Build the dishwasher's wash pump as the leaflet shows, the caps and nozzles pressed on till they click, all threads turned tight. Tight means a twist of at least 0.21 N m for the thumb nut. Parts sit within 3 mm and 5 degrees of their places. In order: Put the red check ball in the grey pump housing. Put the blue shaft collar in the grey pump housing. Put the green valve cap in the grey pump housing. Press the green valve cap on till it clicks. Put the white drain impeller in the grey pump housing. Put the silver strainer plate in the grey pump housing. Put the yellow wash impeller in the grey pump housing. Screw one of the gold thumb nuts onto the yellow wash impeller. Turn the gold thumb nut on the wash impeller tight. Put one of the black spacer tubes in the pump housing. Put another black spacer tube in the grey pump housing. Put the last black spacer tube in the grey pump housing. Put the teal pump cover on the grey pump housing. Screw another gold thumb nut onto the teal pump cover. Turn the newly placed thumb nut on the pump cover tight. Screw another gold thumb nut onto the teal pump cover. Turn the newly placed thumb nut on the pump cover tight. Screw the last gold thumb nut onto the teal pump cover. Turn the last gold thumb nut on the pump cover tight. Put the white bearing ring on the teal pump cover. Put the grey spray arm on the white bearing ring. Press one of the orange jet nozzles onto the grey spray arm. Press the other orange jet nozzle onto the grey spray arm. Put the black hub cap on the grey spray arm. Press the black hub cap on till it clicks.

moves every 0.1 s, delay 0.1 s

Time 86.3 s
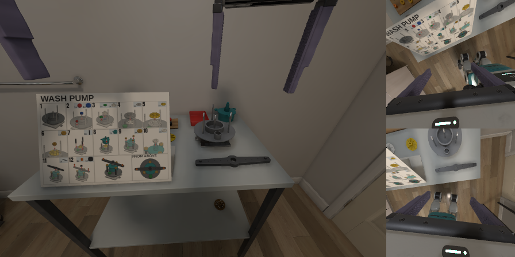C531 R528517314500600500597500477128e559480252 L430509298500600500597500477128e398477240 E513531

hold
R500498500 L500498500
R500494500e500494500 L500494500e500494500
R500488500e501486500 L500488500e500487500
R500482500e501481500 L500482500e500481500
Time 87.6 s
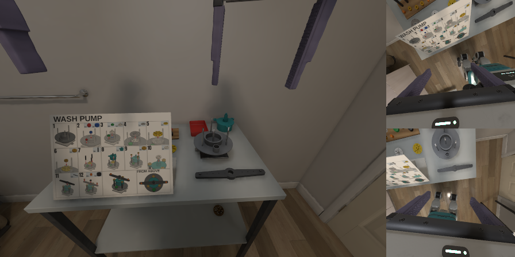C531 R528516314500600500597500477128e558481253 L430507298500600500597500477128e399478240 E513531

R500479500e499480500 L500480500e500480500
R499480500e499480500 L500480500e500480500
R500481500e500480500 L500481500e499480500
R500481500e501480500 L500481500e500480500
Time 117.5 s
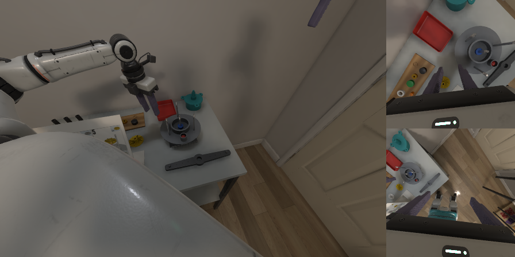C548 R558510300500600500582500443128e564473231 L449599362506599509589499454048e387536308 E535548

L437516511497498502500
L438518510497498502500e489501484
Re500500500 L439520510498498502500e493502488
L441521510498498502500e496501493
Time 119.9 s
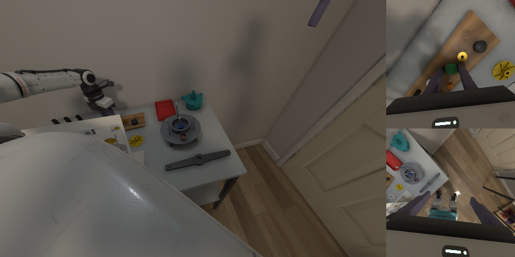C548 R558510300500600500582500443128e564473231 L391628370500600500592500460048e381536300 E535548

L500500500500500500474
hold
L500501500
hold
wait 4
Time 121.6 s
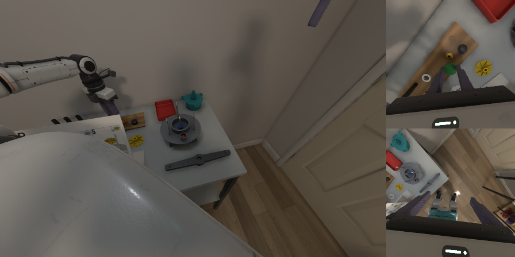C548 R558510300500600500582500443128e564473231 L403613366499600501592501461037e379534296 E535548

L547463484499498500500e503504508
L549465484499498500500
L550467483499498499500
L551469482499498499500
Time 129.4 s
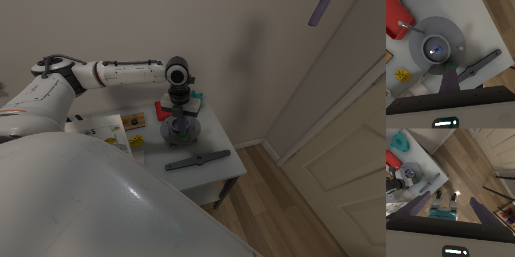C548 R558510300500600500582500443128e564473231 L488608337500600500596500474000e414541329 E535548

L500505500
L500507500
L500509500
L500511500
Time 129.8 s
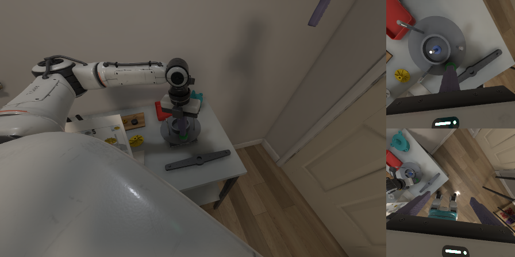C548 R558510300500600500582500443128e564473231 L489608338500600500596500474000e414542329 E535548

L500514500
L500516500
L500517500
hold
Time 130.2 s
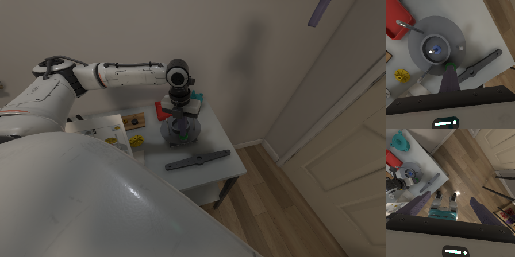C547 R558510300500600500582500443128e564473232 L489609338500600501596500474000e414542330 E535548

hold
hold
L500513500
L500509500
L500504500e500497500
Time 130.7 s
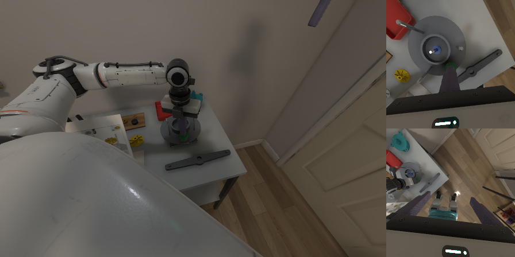C547 R558510300500600500582500443128e564473231 L489609338500600500596500474000e414542329 E535548

L500500500
L500498500
L500496500
hold
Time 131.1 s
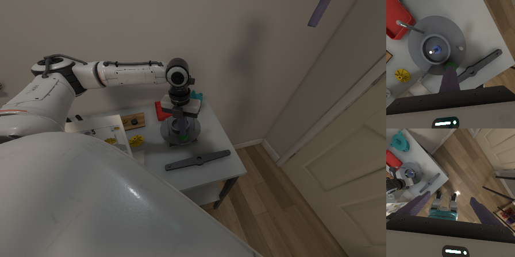C548 R558510300500600500582500443128e564473231 L488608337500600500596500474000e414541329 E535548

hold
hold
L500500500500500500540
L500500500500500500540
L500500500500500500540
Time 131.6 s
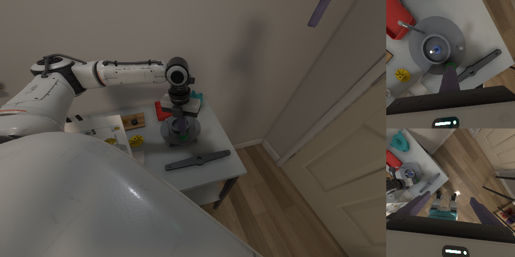C548 R558510300500600500582500443128e564473231 L488608337500600500596500474001e414541329 E535548

L500500500500500500536
hold
hold
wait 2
L500495500
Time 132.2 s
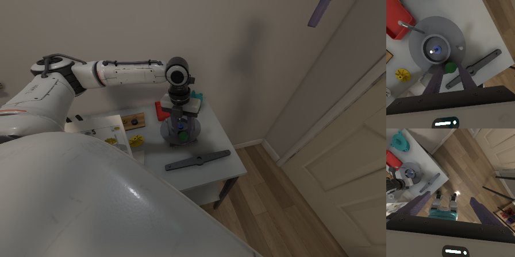C548 R558510300500600500582500443128e564473231 L488608337500600500596500474048e414541329 E535548

L499489500
L497478501500501500500
L494468503500502500500
L487462506500503500500
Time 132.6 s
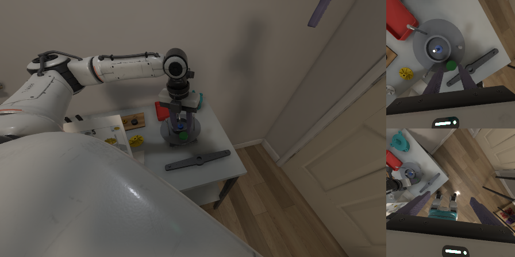C548 R558510300500600500582500443128e564473231 L487601337500600500596500473048e413539329 E535548

L478461509500505500482
L468467512500509500500
L458475514500511500500
L450486514500513501500
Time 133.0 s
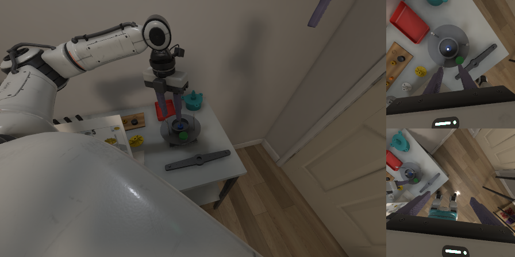C548 R558510300500600500582500443128e564473231 L476585342501600500593500463045e406535325 E535548

L445495513500515501500
L442504510500516501500
L442511507500516501500
L442516504500515501500
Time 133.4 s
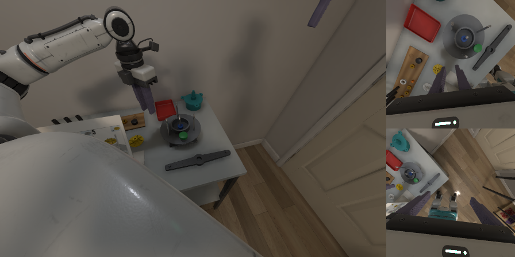C548 R558510300500600500582500443128e564473231 L452584347500600500582500443030e391535312 E535548

L443520501500515500500e470500458
L444523496500515500500e474501458
L446525493501515501500e478501457
L447527490501515501500e482499457
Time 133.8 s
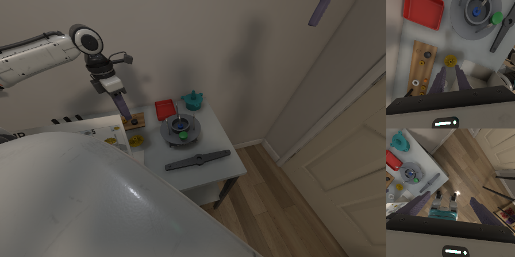C548 R558510300500600500582500443128e564473231 L427593346501600500568499426030e378535294 E535548

L448529487500515501500e485498458
L450530485500514500500e489497460
L453531483500513500500e492498464
L458529483500512501500
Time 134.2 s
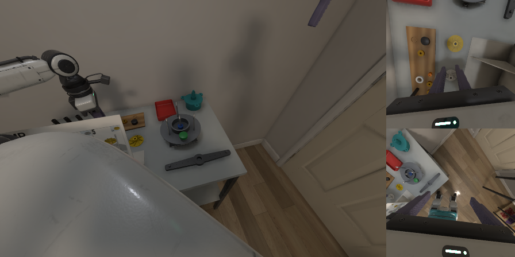C548 R558510300500600500582500443128e564473231 L405606340501600500551499414030e371534276 E535548

L465525485501510501500
L475519488501507501500
L484513491500504500500
L491507495500502500500
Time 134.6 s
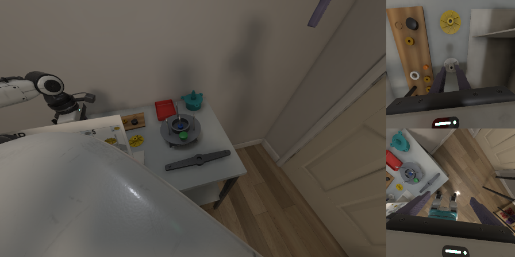C548 R558510300500600500582500443128e564473231 L391616334500600501539501408030e370533264 E535548

L496503498500501500500
hold
L500500500
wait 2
L502502500
L503505500
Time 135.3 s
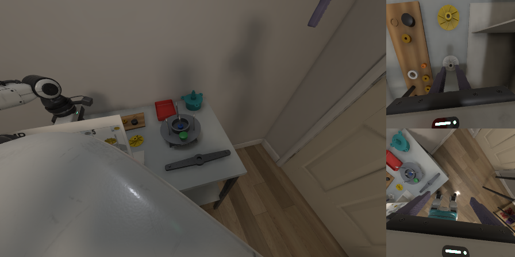C548 R558510300500600500582500443128e564473231 L390617333500600500537500407030e369533263 E535548

L502509500
L501512500
L500515500e500505503
L500517500
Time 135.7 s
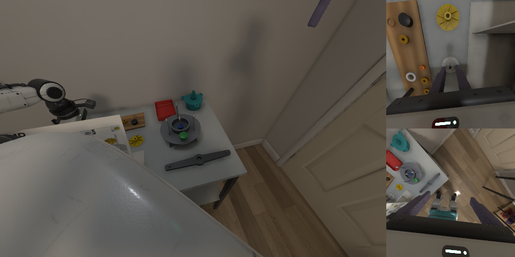C548 R558510300500600500582500443128e564473231 L391621333500600500537500407030e369533264 E535548

L500514501
L500509500
L500504500
L500501500
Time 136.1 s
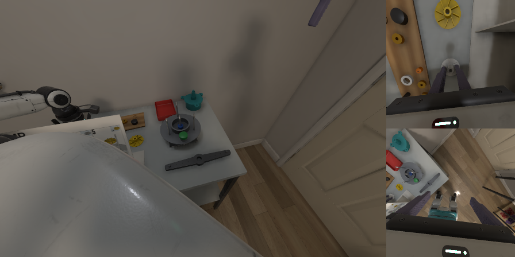C548 R558510300500600500582500443128e564473231 L391627333500600500537500407030e370534265 E535548

hold
L500500500500500500480
hold
L500501500
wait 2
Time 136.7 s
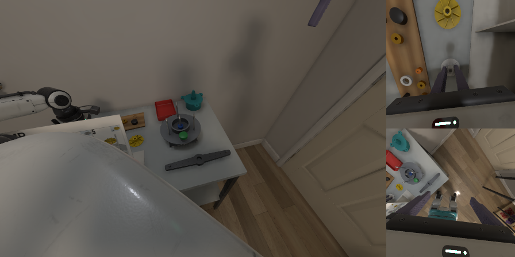C548 R558510300500600500582500443128e564473231 L391627333500600500537500407019e370534265 E535548

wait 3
L501497500
L503491501
L510482502
L518473504
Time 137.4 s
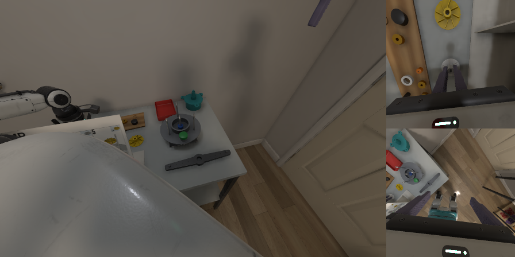C548 R558510300500600500582500443128e564473231 L391625334500600500537500407019e370534265 E535548

L527465506e501500508
L535460508e502503516
L541457510e504502524
L545457511e506502531
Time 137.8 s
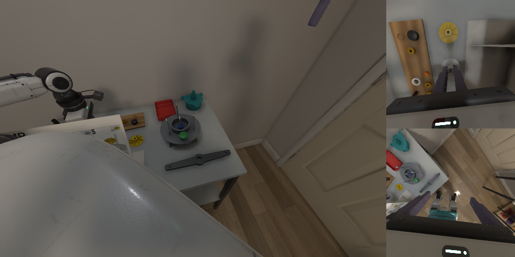C548 R558510300500600500582500443128e564473231 L402611336500600501538501407019e370534268 E535548

L547460511
L549462511
L551465511
L553468512
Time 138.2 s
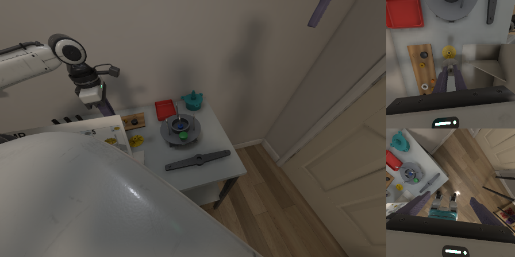C548 R558510300500600500582500443128e564473231 L422593341500600501537501407019e374535284 E535548

L555472513
L557477514
L559484514500500500500
L560492514
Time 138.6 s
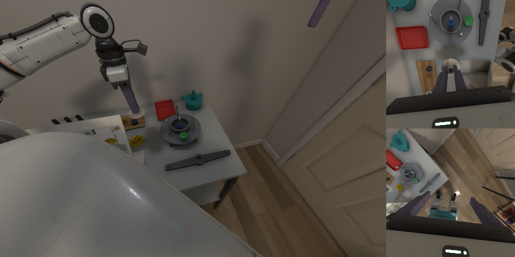C548 R558510300500600500582500443128e564473231 L446581346500600500538500407019e386534307 E535548

L558503514
L554514513e541500529
L545523511e533501521
L535526509
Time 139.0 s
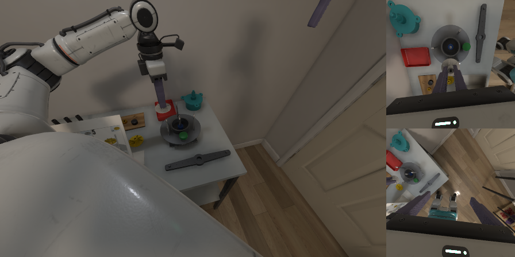C548 R558510300500600500582500443128e564473231 L471581352499600499538500407019e405534324 E535548

L524524506
L515518504
L507511502
L503505501
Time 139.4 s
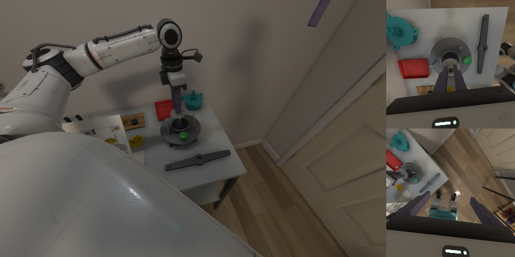C548 R558510300500600500582500443128e564473231 L483591355500600500538500407019e414537329 E535548

hold
hold
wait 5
L500504500
L499508500
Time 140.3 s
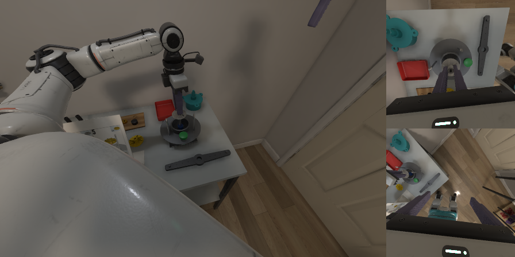C548 R558510300500600500582500443128e564473231 L484592355500600500537500407019e414537329 E535548

L499512500
L500515500
L500520500
L500523500
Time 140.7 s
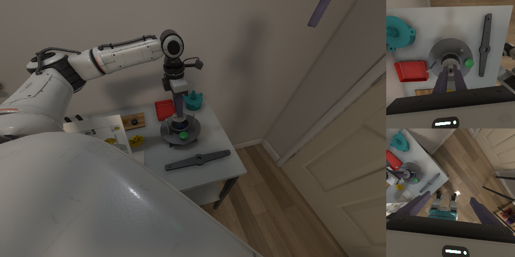C548 R558510300500600500582500443128e564473231 L484597355500600500537500407019e414539329 E535548

L500524500
L500524500
L500518500
L500511500
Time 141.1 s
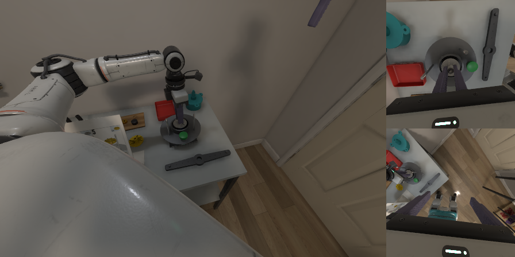C548 R558510300500600500582500443128e564473231 L484607355500600500537500407019e413542329 E535548

hold
L500501500
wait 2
L500500500500500500511
hold
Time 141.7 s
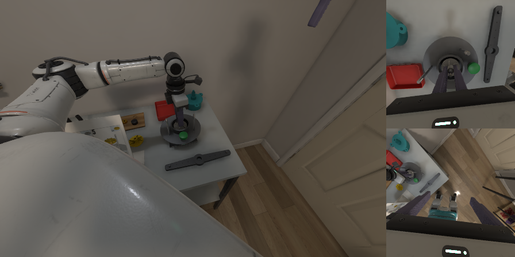C548 R558510300500600500582500443128e564473231 L484610355500600500537500407019e413543328 E535548

hold
hold
hold
hold
L500495500
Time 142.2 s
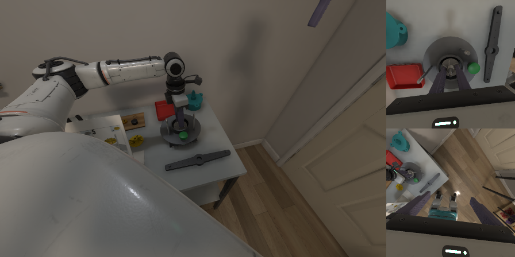C548 R558510300500600500582500443128e564473231 L484610355500600500537500407030e413543328 E535548

L499488500
L497476499
L493467498
L485461496500499500500
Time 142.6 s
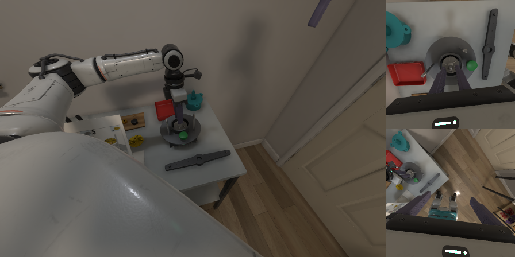C548 R558510300500600500582500443128e564473231 L483603355500600501537500407030e413541328 E535548

L476460495e481485491
L464465492
L453473489499499500514
L445483487499498500500
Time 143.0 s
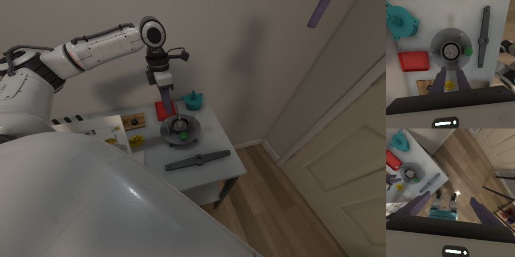C548 R558511300500600500582500443128e564473231 L470587352501600501538501408030e404536324 E535548

L440492486
L437500486499499501500
L437506486499498501500
L438510486500498501500e466500448
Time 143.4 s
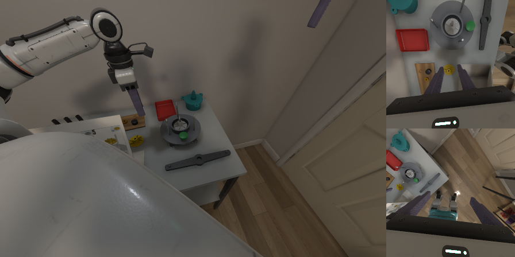C548 R558511300500600500582500443128e564473231 L444584346501600500541500409044e386535307 E535548

L438513485500498501500e472501446
L439516486e478502448
L439518486500498500500
L440519487500498500500
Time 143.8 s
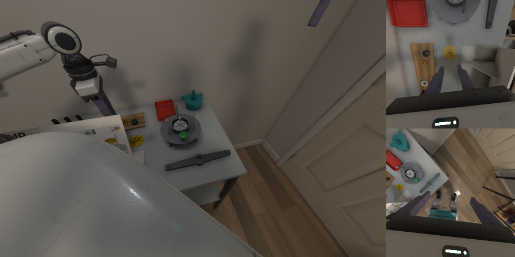C548 R558510300500600500582500443128e564473231 L417590340500600500543500410044e373535283 E535548

L440521487
L441523487500499501500
L441523486500498501500e498503468
L441524487500498501500e499506474
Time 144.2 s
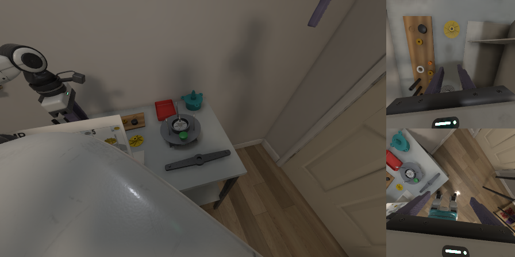C548 R558510300500600500582500443128e564473231 L391600334501600500545500411044e369534263 E535548

L442525487
L442526487500499501500
L444526487500498501500
L450524489
